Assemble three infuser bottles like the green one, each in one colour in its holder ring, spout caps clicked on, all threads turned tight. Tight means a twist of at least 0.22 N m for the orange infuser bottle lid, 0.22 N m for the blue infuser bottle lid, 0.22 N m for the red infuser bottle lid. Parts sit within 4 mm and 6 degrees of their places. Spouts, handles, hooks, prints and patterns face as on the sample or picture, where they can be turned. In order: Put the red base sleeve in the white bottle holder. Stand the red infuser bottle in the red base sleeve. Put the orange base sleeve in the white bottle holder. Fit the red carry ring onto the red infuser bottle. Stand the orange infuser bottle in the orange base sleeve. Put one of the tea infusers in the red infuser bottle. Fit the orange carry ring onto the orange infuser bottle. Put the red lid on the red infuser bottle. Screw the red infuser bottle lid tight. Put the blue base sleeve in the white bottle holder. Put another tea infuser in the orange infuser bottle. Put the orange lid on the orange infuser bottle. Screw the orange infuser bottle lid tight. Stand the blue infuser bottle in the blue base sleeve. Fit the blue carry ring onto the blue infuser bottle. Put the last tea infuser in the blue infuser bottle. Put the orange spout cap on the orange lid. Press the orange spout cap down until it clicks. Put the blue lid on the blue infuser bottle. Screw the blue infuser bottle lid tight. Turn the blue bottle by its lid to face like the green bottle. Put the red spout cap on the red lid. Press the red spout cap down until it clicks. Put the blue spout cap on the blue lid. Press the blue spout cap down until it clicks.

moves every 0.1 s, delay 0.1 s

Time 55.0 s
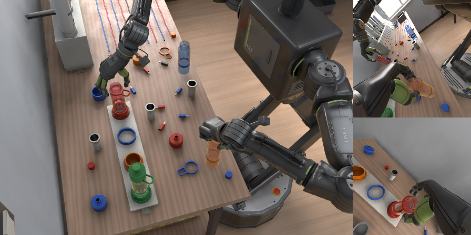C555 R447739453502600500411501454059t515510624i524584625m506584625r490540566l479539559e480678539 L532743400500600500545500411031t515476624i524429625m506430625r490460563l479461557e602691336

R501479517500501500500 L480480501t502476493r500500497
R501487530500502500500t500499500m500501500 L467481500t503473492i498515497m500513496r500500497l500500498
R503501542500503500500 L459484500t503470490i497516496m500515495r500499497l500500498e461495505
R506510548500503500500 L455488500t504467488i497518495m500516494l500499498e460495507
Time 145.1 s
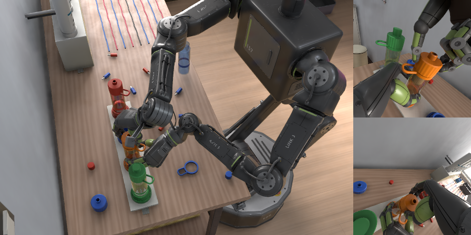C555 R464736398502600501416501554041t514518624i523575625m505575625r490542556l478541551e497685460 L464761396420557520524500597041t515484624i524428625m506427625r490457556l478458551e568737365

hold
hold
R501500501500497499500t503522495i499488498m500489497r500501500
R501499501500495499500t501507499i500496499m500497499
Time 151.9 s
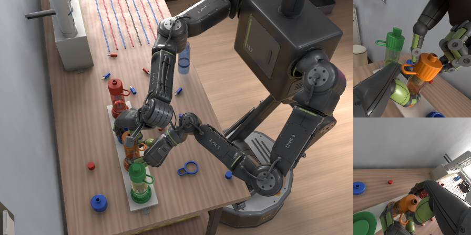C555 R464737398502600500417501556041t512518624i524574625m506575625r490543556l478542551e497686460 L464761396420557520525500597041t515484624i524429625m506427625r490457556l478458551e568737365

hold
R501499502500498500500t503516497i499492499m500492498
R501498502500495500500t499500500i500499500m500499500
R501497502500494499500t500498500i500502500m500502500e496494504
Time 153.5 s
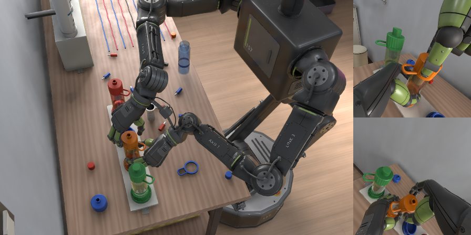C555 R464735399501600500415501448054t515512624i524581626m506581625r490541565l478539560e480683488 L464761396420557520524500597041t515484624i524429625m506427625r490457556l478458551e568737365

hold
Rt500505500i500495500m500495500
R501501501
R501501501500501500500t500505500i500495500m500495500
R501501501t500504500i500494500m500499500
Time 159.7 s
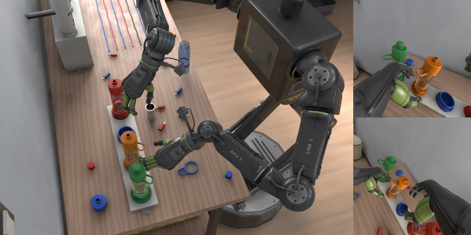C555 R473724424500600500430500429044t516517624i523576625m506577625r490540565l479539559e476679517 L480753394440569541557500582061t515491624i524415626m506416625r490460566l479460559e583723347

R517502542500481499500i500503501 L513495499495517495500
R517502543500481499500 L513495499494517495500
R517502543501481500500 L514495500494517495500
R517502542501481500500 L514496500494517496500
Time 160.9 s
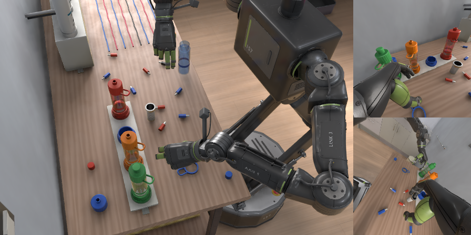C555 R495728479500600500509500400048t515515624i524579626m506579625r490540566l479539560e505687576 L500750394492588546598499519061t515491624i524415626m506416625r490460566l479460559e593701338

R517506541501481499500 L514505501492517500500
R516507542501481499500 L513507501493517500500
R516507541501481500500 L512508501493517500500
R514508536500483500500 L511509502492517501500
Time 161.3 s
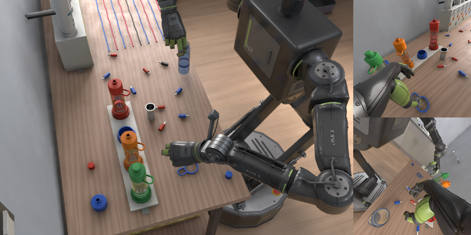C555 R502730497500600500537500407048t515515624i524579626m506579625r490540566l479539560e520687586 L506753394503593537600499493061t515491624i524415626m506416625r490460566l479460559e594698337

R512509529501486499500e520503509 L510511502492517502500
R508508520501489499500 L509512501493517502500
R505507512501493500500 L507513501493517502500
R503504505501496500500 L506513501493517503500
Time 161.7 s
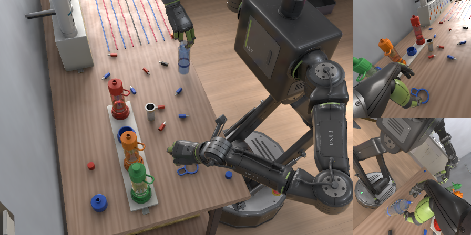C555 R507734510500600500556500417048t515515624i524579626m506579625r490540566l479539560e530687590 L510758394509597524595499468061t515491624i524415626m506416625r490460566l479460559e593699337

R501501501 L506514501494517504500e496501501
L505514501494517504500
L503514501494517504500
L503515501494517505500
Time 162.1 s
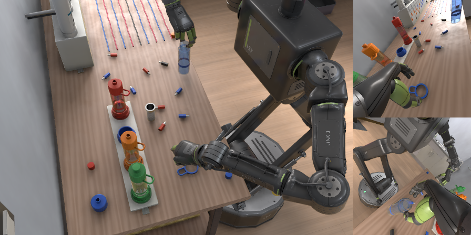C555 R508735511500600500559500420048t515515624i524579626m506579625r490540566l479539560e531687590 L512764394509599512583499444061t515491624i524415626m506416625r490460566l479460559e591700338

L503514501495517505500
R501499500 L503512501496515505500
L502510501496512504500
L501507500497509503500
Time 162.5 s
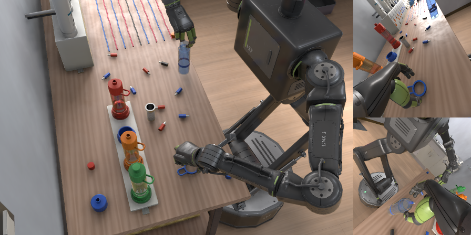C555 R508735511500600501559500420048t515515624i524579626m506579625r490540566l479539560e530687590 L513771395504600502567499426061t515491624i524415626m506416625r490460566l479460559e589703339

L501505500498506502500
hold
hold
hold
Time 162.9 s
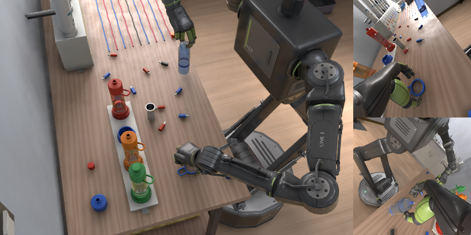C555 R508735511500600501559500420048t515515624i524579626m506579625r490540566l479539560e531687590 L513773395501600499559498420061t515491624i524415626m506416625r490460566l479460559e587704339

hold
L501499499
R501500499
L501500499
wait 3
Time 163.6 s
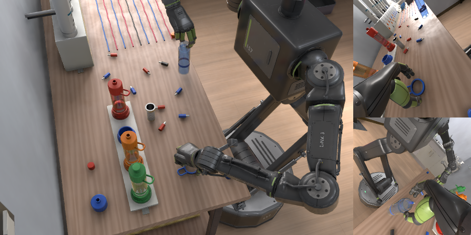C555 R508736511500600501559500419048t515515624i524579626m506579625r490540566l479539560e530687590 L513774394501600499560499420061t515491624i524415626m506416625r490460566l479460559e588704339

R500504499
R500509499t500501500
R501512500t500505500i500497500m500498500r500500499l500500499
R501513500i500495499m500496500r499500500l501500500
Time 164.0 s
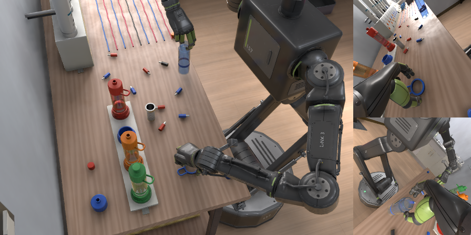C555 R507738511500600501559500420048t515516624i524579626m506579625r490540566l479539560e530687590 L513774394501600499560499420061t515491624i524415626m506416625r490460566l479460559e588704339

R501510500i500494499m500495500
R501505500t500504500i500495500m500496500
R501502500i500496500m500496500
R501501500i500496500m500496500r501500500
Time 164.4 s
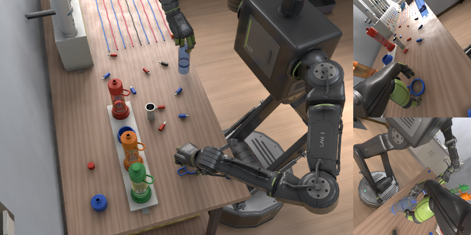C555 R508742511500600501559500419037t515521624i523572625m506574625r490540566l479539560e530686589 L513774394501600499560499420061t515491624i524415626m506416625r490460566l479460559e588704339

Rt500499500i500498500m500496500
Rt500498500i500501500m500496500
Rt500503500i500499500m500499500
Rt501511498i500496499m500498499r500500497l500500498
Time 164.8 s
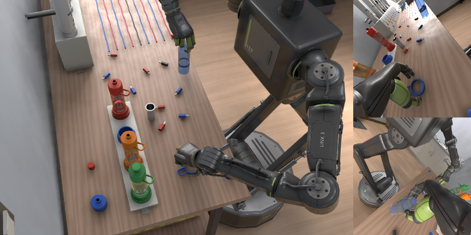C555 R508743511500600501559500419036t515520624i524571625m506570625r491540566l479539560e530686589 L513774394501600499560499420061t515491624i524415626m506416625r490460566l479460559e588704339

R501498499500501500500t501514498i499494499m500497499l500500497
R501491498t501516497i499493499m500494498
R500482496500502500500t502519495i499490498m500491497r499500497l501500497
R498477485500506500500t502522494i499488497m500489496
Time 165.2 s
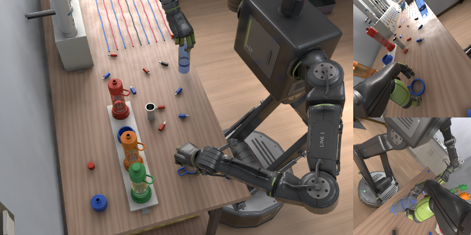C555 R508740511500600501558500419032t515524624i524571625m506571625r491540563l479539557e530686590 L513774394501600499560499420061t515491624i524415626m506416625r490460566l479460559e588704339

R496475472500509500500r500500497l501501498
R493475461500512500500t502525492i498486496m499487495r500500497l500500498
R490476456500514500500t503528491i498485496m499486495l500500498
R487479454500514500500t503532488i497484495m499485494r500501497l500500498
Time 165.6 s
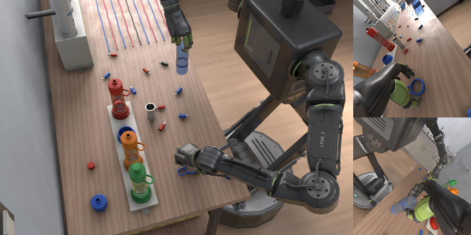C555 R505730498500600501545501411030t515524624i524570625m506570625r490540560l479539554e521687586 L513774394501600499560498420061t515491624i524415626m506416625r490460566l479460559e588704339

R485481454500514501500l500501498
R483483454500514501500r500501498e460493468
R481485455499514500500i498483495r500501498l500501499
R479487456499514500500
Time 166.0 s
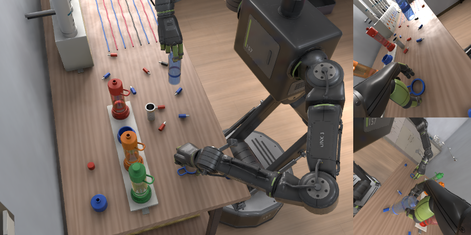C555 R497722478500600501526501403030t515525624i523570625m505570625r490541557l479540552e502686574 L513774394501600499560498420061t515491624i524415626m506416625r490460566l479460559e588704339

R477490456500514500500
R474492456500514501500r499501499l500501499
R472494458500514501500e476492462
R471496460500514500500e480491463
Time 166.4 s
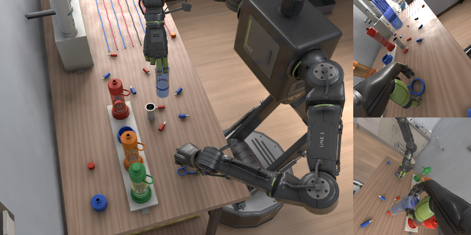C555 R486718458501600501505501400030t515525624i524570625m505570625r490542556l478541551e488683557 L513774394501600499560499420061t515491624i524415626m506416625r490460566l479460559e588704339

R469499461500514500500e483492464 L501498500
R467503462500514501500
R465506464500514501500
R463510467500514501500
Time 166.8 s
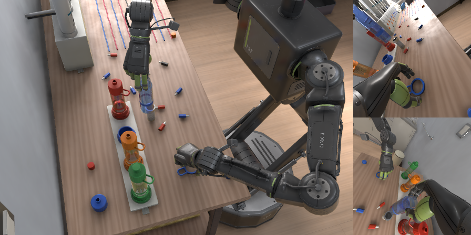C555 R472719440502600501484501401030t515525624i524570625m505570625r490542556l478542551e480679540 L513774394501600499560499420061t515491624i524415626m506416625r490460566l479460559e588704339

R463514470500514501500
R468519477500513501500
R475521484499511501500e497505482
R485520492499508501500e498505488
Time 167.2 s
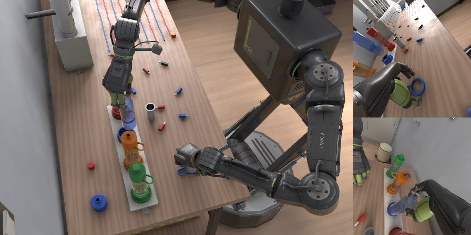C555 R458725427502600501465502406030t515525624i524570625m505570625r490542556l478542551e476681525 L513774394501600499560499420061t515491624i524415626m506416625r490460566l479460559e588704339

R493515498500505501500
R498508501
hold
hold
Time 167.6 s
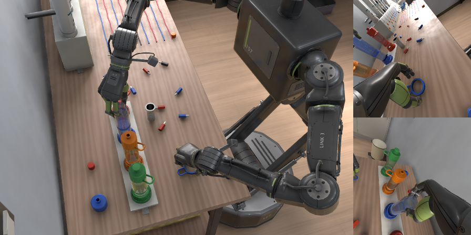C555 R455731425501600501459501409030t515525624i524570625m505570625r490542556l478542551e476683522 L513773394501600499560499420061t515491624i524415626m506416625r490460566l479460559e588704339

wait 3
R500499502
R501499503
hold
hold
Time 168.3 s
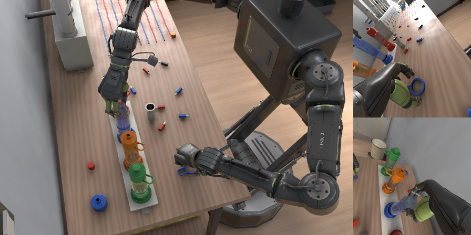C555 R455731426501600501459501409030t515525624i524570625m505570625r490542556l478542551e476683522 L513773394501600499560499420061t515491624i524415626m506416625r490460566l479460559e588704339

hold
R501500502499500499500
R501502502498500499500
R501504502
R501505502
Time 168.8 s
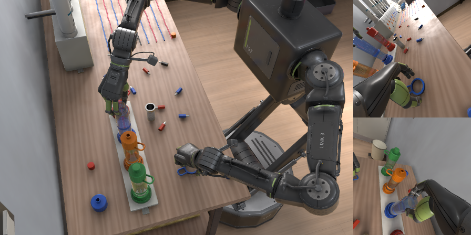C555 R455732426502600499459500409030t515525624i524570625m505570625r490542556l478542551e476684523 L513773394501600499560499420061t515491624i524415626m506416625r490460566l479460559e588704339

R501507501
R501510501
R501514501
R500516501500501499500
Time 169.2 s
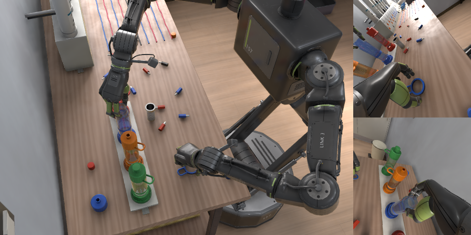C555 R455735426502600499459500409030t515525624i524570625m505570625r490542556l478542551e476686524 L513773394501600499560499420061t515491624i524415626m506416625r490460566l479460559e588704339

R500516501
R501515501500500500500
R501514502
R501516502
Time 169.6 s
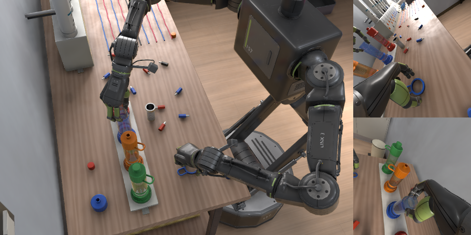C555 R455740426503600498458499409030t515525624i524570625m505570624r490542556l478542551e476688524 L513773394501600499560499420061t515491624i524415626m506416625r490460566l479460559e588704339

R501518502
R501520502
hold
L499500500
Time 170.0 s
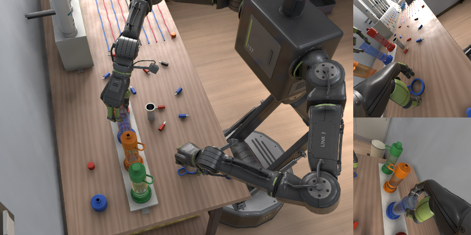C555 R455741426502600497458498409030t515524623i523569624m505569623r490542556l478542551e476689523 L514773394501600499559499420061t515491624i524415626m506416625r490460566l479460559e588704339

R501519503
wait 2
R501515503
R501510503
R501505503
R501502503t503525493i499489497m500490497
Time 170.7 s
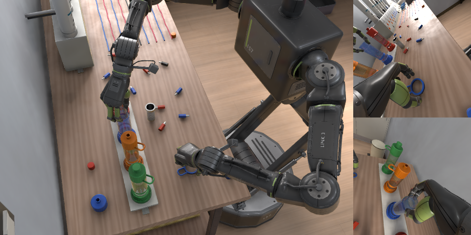C555 R455740426502600497458499409030t515524623i523569624m505569623r490542556l478542551e476689523 L513774394501600499560499420061t515491624i524415626m506416625r490460566l479460559e588704339

R501501502t501509498i500496499m500496499
R501500502t500499500i500501500m500501500
Rt500497500i499503500m500503500
R501500502t500496500i499505500m500505500
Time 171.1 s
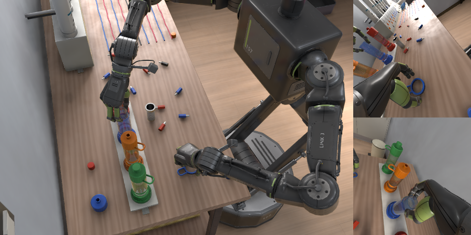C555 R455740426503600498458499409033t515522624i524570625m505570624r490542556l478542551e476689523 L513774394501600499560499420061t515491624i524415626m506416625r490460566l479460559e588704339

Rt500493500i500507500m500508500r500500503l500499504
Rt500495500i500507500m501507501r500499503l500499503
Ri500503500m501503501r500498507l501498506
R501498501t500500501i500500501r500500504l500500503
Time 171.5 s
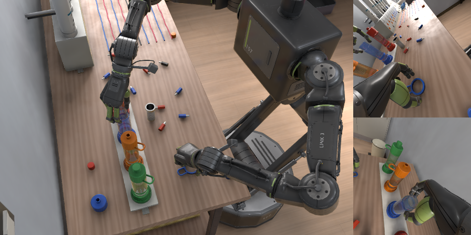C555 R455740426503600499459500409047t515516624i523578625m506578624r490542559l478541554e476689524 L513773394501600499560499420061t515491624i524415626m506416625r490460566l479460559e588704339

Ri500499501r500499503l500501503
Rr500500502l500500502
Rr500500502l501500502
Rr500500502
Rr500500502l501500501
Rl500499501
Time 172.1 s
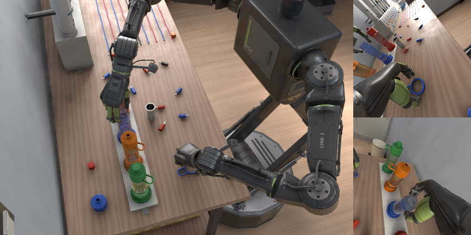C555 R455740426503600499459500409046t515516625i523577626m506578625r490541565l478540559e476689524 L513773394501600499560499420061t515491624i524415626m506416625r490460566l479460559e588704339

R501499500
hold
L501501501t500497500m500501500
Rl501500500 L501504501t501492500i500503500m500503500r500500499l500500499
L501506501t500497500i500501500m500501500r501500500l500501500
L501506500t500493500i500504500m500504500r500500499l500500499
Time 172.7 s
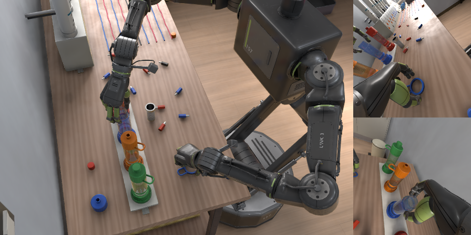C555 R455740426503600499458500409046t515516625i523577626m506578625r490541565l478539559e476689524 L513775394501600499560499420055t515487624i524417626m506417625r490460566l479460559e588705339

L500505500t500501500i500502500m500501500r500500501l500500501
L500504501t500502500
L501502501
L501502500500501500500i500499500
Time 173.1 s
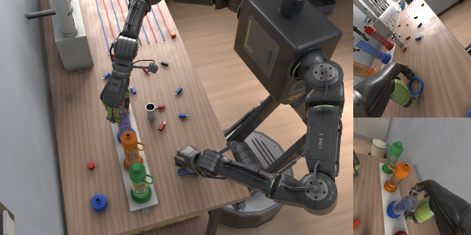C555 R455740426503600499459500409046t515516625i523577626m506578625r490541565l479539559e476689523 L513777394501600499560499420052t515487624i524419625m506419625r490460566l478461560e588706340

hold
L501502501500500500500m501499500
hold
hold
hold
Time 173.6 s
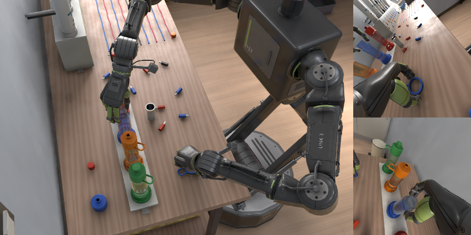C555 R455740426503600499459500409046t515516625i523577626m506578625r490541565l479539559e476689523 L513777394500600500559500419054t515488624i524419625m507419625r490460567l478461560e588706340

L502501501t500495500i500505500m500504500
hold
Lt500495500m500505500
R501498501 L501500500t500495500i500505500m500505500
Li500505500m500505500
Lt500501500i500502500m500501500
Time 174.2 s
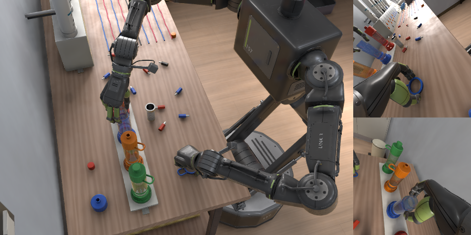C555 R455740426503600499459500409046t515516625i523577626m506578625r490541565l479539559e476689523 L513777394500600500559500419046t515485624i524423626m507424625r490460567l478461560e588706340

Lt500496500m499501500r500500499l501500499
Lt500494499i499502499r500500497l501500497
Lm500502499
Li500503499r500500497
Li500503500r500500497l500500498
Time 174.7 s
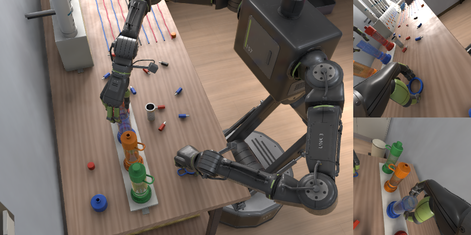C555 R455740426503600499459500409046t515516625i523577626m506578625r490541565l479539559e476689524 L513777394500600500559500419045t515484624i524423625m506425625r490460564l479461557e588706340

Lm500503500
hold
R501498501 L501499501r500499498l500499498
R501490501e500492499 L500491501500499500500e500500500
R501481502 L499482501500498500500e499490498
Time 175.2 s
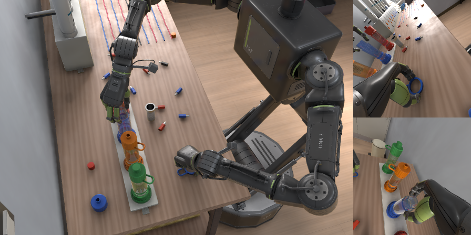C555 R455740426503600499459500409046t515516625i523577626m506578625r490541565l479539559e476689524 L513777394500600500559500419045t515484624i524424625m506425625r490460561l479460555e588706340

R504478511 L494472503499493500500
R508480522t500505500i500495500m500496501 L489466506499488500500
R511489536 L484463510500484500500
R514497546t500505500i500495500m500495500 L480461512500483500500
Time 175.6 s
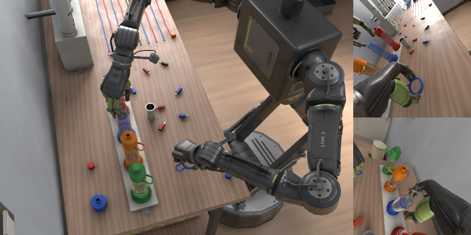C555 R456732431502600499459500409044t515517625i523576626m506577625r490541565l479539559e477684529 L510766395501600499567499426045t515484624i524424625m506425625r490459560l479460554e587701339

R515503550m500498499 L478461513500482500500
R515506550t501506499i500497499m500497499r500500498l500500498 L476462514500482500500
R515507549501500500500t500501500i501500500m500499500r500500501l500499500 L475464514500482500500
R515507549l500500501 L473466514500482500500
